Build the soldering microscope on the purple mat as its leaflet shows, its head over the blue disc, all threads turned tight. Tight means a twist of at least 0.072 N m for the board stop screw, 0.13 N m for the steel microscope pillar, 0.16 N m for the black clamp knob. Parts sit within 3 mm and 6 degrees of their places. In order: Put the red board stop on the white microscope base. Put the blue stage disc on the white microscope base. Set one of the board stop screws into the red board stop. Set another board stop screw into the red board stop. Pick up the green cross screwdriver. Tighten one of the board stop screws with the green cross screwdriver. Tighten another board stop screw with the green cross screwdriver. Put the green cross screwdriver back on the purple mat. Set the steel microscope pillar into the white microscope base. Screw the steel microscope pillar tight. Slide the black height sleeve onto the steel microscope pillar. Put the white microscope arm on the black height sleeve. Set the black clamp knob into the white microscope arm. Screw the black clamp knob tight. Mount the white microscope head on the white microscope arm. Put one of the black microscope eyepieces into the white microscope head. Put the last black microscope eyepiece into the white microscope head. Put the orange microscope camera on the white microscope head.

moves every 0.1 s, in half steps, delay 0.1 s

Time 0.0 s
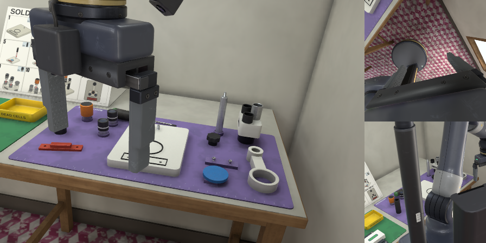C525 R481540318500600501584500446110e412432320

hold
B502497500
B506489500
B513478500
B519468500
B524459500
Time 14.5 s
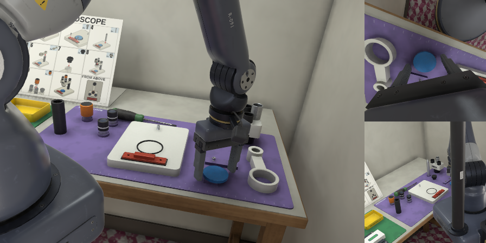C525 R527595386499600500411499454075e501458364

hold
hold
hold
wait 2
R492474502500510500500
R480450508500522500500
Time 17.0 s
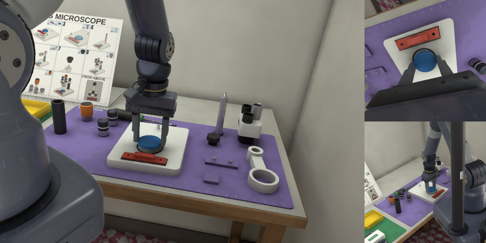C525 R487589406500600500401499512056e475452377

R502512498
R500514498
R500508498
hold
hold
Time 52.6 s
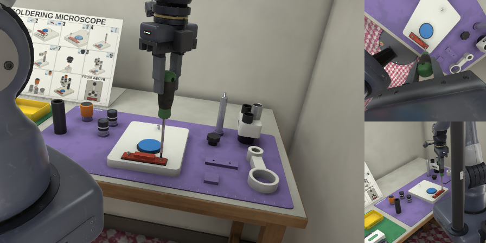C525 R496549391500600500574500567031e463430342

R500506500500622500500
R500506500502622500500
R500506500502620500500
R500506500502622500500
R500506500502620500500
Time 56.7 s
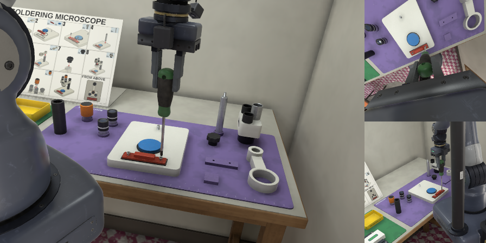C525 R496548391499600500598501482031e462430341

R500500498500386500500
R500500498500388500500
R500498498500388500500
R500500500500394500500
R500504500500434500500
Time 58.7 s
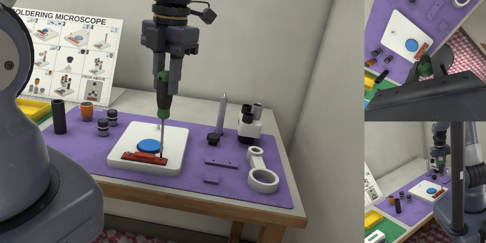C525 R495550391500600500566500425031e463430342

R500504500502616500500
R500506500500618500500
R500504500500616500500
R500504500502614500500
R500504498502616500500
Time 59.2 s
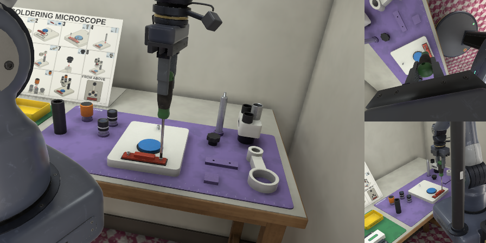C525 R496550391499600500465499406031e463430343

R502506498500618500500
R500504500500616500500
R500504500500616500500
R500504498500614500500
R500504498502610500500
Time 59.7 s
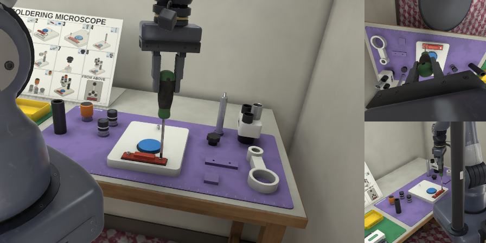C525 R496550391499600500401499485031e463430343

R500504498502570500500
R500504500500526500500
hold
hold
R500498498
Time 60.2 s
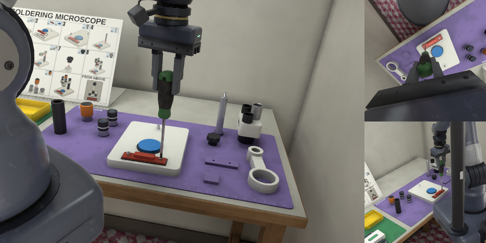C525 R496550391499600500407500537031e463430343

R500490498502492500500
R500490498500454500500
R500496500500412500500
R500498500500390500500
R500498500500384500500
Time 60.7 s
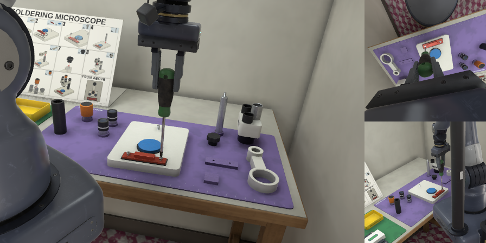C525 R496548391500600500400500504031e462430342

R500498498500386500500
R500500500500386500500
R500500500500386502500
R500500498500388502500
R500498498500388500500
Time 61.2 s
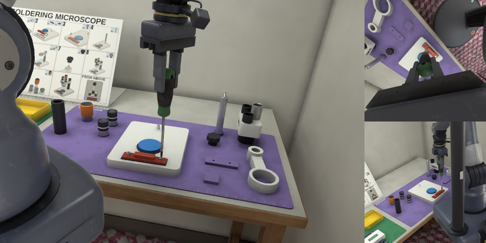C525 R495548392499600500450500413031e462430342

R500498498500386500500
R500498498500386500500
R500500500500386500500
R500500500500386500500
R500498498500388500500
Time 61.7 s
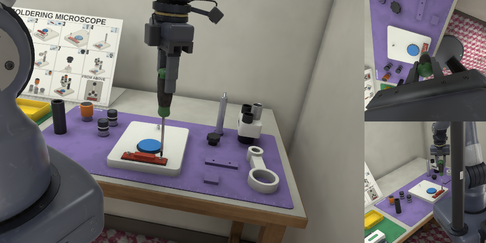C525 R495548391500600500552500415031e462430342

R500498498500388500500
R500500498500388500500
R500500498500386500500
R500498498500386500500
R500498498500386500500
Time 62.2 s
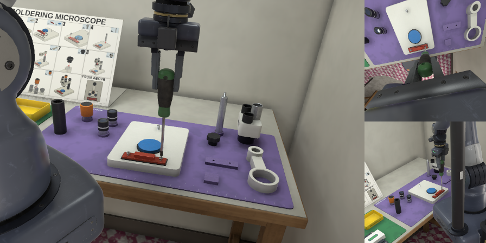C525 R495548391500600500600500504031e462430341

R500498498500386500500
R500500498500388500500
R502500498500394500500
R502504500500432500500
R500506500500478500500
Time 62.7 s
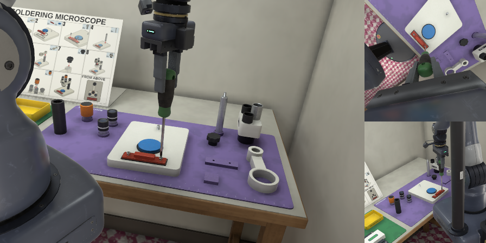C525 R496548391500600500546500589031e462430341

R500508498
R500506498500508500500
R500504500502548500500
R500504500502590500500
R500504500500610500500
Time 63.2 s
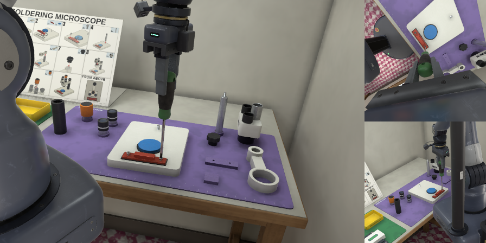C525 R496550391500600500550500587031e463430342

R500504500500616500500
R500504500502616500500
R500504500502618500500
R500504500502614500500
R500504500502614500500
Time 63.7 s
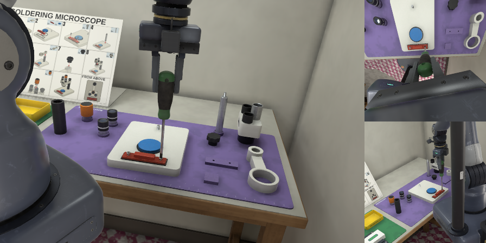C525 R495550391500600500600500500031e463430342

R500504500502616500500
R500504502502618500500
R500504502502618500500
R500504500502616500500
R502504500502614500500
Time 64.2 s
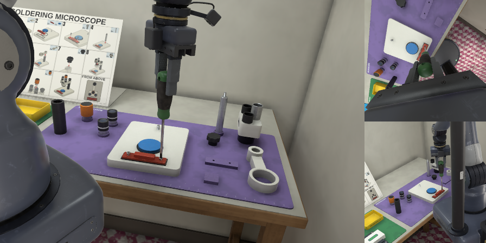C525 R495550391500600500548500412031e463430343

R502504500502618500500
R502504500500618500500
R500504500500616500500
R500504500502618498500
R500504498502616498500
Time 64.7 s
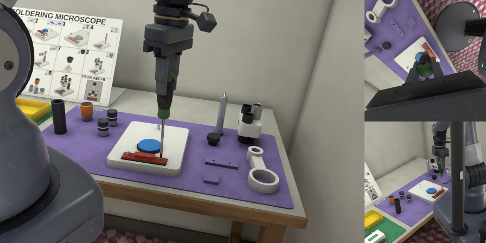C525 R496550391499600500446499416031e463430343

R502504500502616500500
R502504500500614500500
R500504500500614500500
R500504498502608500500
R500504498502568500500
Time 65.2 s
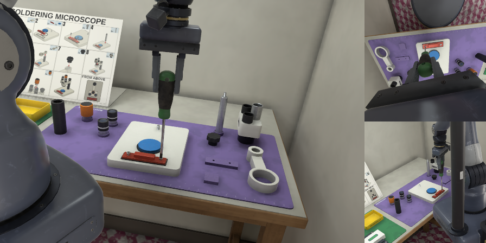C525 R496550391499600500400499507031e463430343

R500504500500526500500
hold
hold
R500496498
R500490498502494500500
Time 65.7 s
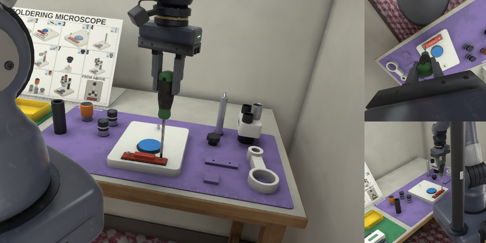C525 R496550391499600500407499536031e463430343

R500490500502454500500
R500496500500410500500
R500498500500390500500
R500498498500388500500
R500498498500386500500
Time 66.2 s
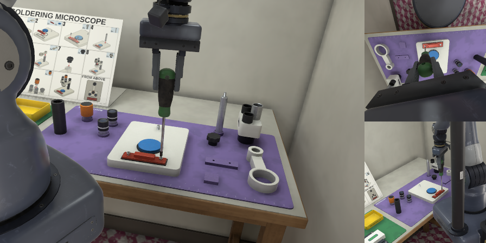C525 R496549391499600500402499482031e462430342

R500500500500384500500
R500500500500386500500
R500498498500388500500
R500498498500386500500
R500500498500386500500
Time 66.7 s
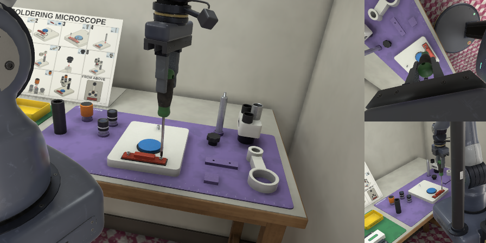C525 R496548391499600500469500405031e462430342

R500500500500388500500
R500498500500386500500
R500498498500384500500
R500498498500386500500
R500500498500388500500
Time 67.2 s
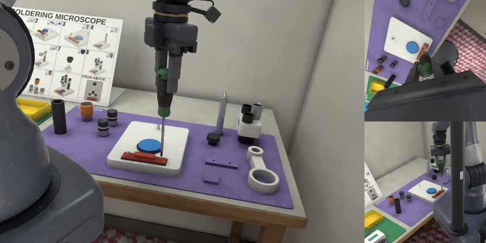C525 R496548391500600500569500428031e462430342

R500500498500386500500
R500500498500386500500
R500498498500388500500
R500498498500388500500
R500498498500386500500
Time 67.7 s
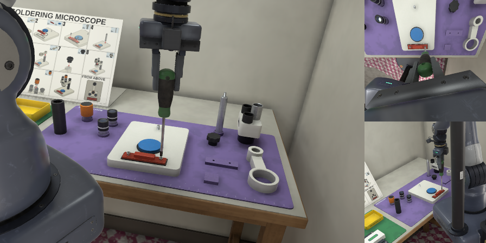C525 R495549391500600500597500525031e462430341

R500500498500386500500
R500500500500394500500
R500504500500434500500
R502506498500474500500
R500508498
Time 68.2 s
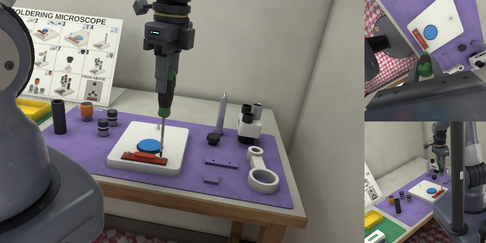C525 R495549391499600500539500592031e462430342

R500506500500508500500
R500504500500548500500
R500504500502590500500
R500504498502612500500
R500504500502614500500
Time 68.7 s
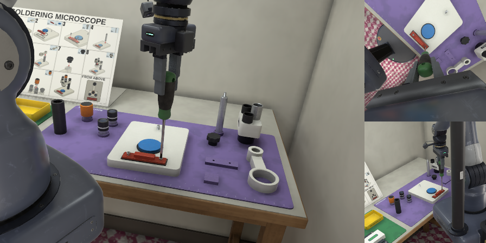C525 R496550391500600500566500575031e463430343

R500504500500616500500
R500504500500618500500
R500504500502618500500
R500504500502614500500
R500504500502616500500
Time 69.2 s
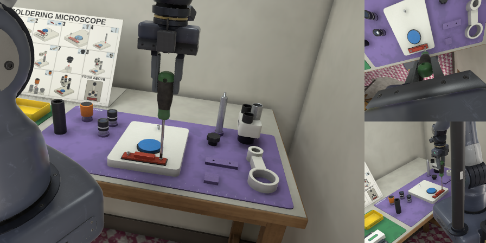C525 R495550391500600500598500479031e463430343

R500504500502616500500
R500504500502618500500
R500504502500616500500
R502504502500616500500
R502504500502616500500
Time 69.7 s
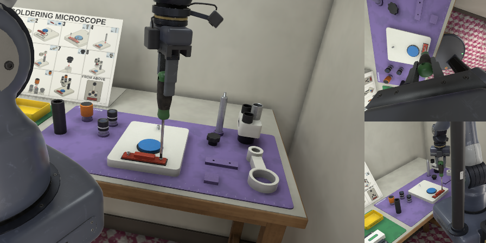C525 R495550391499600500528500404031e463430343

R500504498502616500500
R500504500502616500500
R500504500500614500500
R500504500500616500500
R500504498502616500500
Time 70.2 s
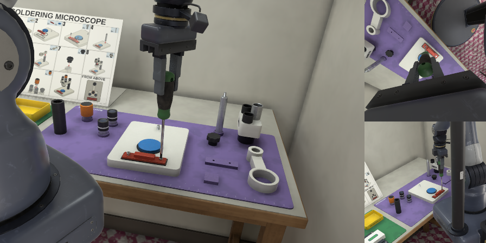C525 R496550391499600500430499429031e463430343

R500504498502614500500
R500504500500616500500
R500504500500608500500
R500504500500568500500
hold
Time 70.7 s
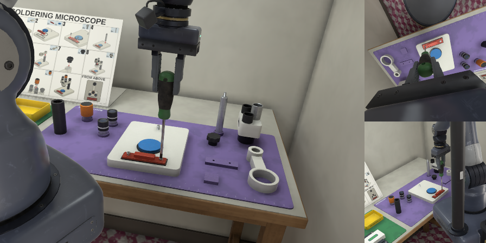C525 R496550391499600500404499526031e463430343

R500504498502506500500
hold
hold
R500496500
R500490500500492500500
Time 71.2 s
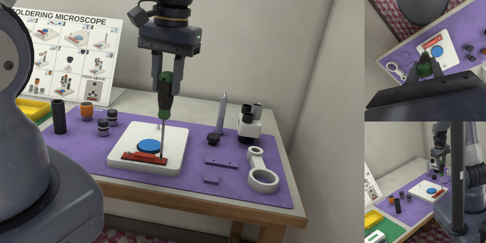C525 R496550391499600500407499537031e463430342

R500490500500454500500
R500494500500410500500
R500498500500390500500
R500498500500386500500
R500500498500386500500
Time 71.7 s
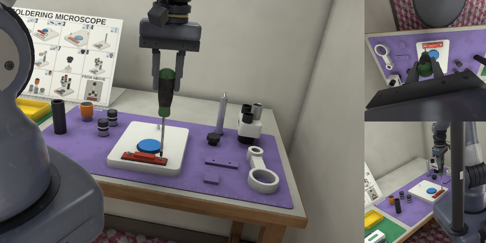C525 R496549391500600500402500482031e462430342

R500500498500386500500
R500498498500386500500
R500498500500386500500
R500500500500386502500
R500500498500388502500
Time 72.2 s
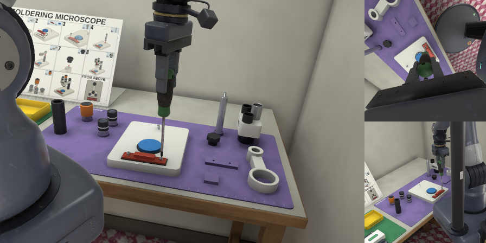C525 R496549391500600500470500405031e462430342

R500498498500384500500
R500498498500384500500
R500500498500388500500
R500500498500386500500
R500498498500386500500
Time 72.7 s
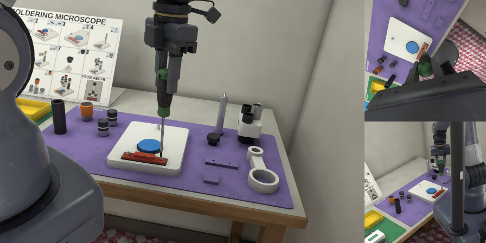C525 R495549391499600500568500427031e462430342

R500498500500386500500
R500498500500386500500
R500500498500386500500
R500500498500384500500
R500498498500386500500
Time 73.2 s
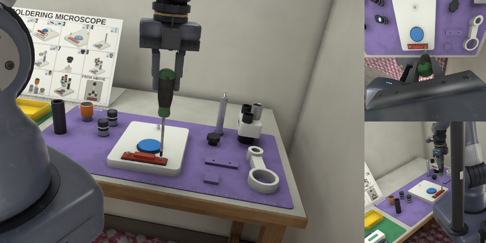C525 R495549391500600500597500525031e462430342

R500498498500386500500
R502500498500394500500
R502504498500434500500
R500508500500478500500
R500508500
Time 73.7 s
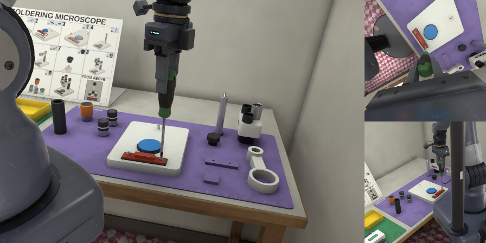C525 R496549391500600500538500592031e462430342

R500506498500508500500
R500504498502548500500
R500504498502590500500
R500504500500612500500
R500504500500614500500
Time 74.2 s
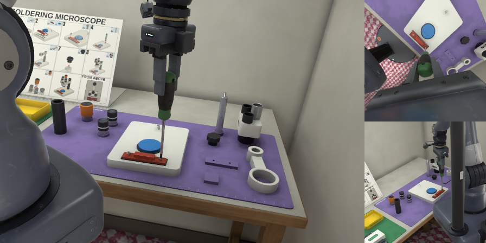C525 R496550391500600500566500575031e463430342

R500504500502616500500
R500504500502616500500
R500504500502616500500
R500504500502616500500
R500504500502616500500
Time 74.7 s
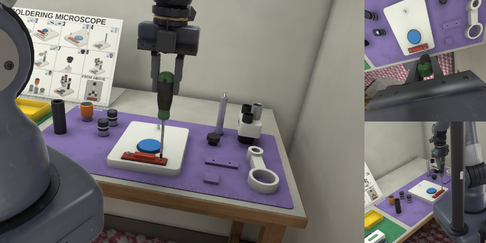C525 R495550391500600500598500479031e463430343

R500504502500616500500
R500504502500616500500
R500504500502618500500
R500504498502616500500
R502504500502616500500
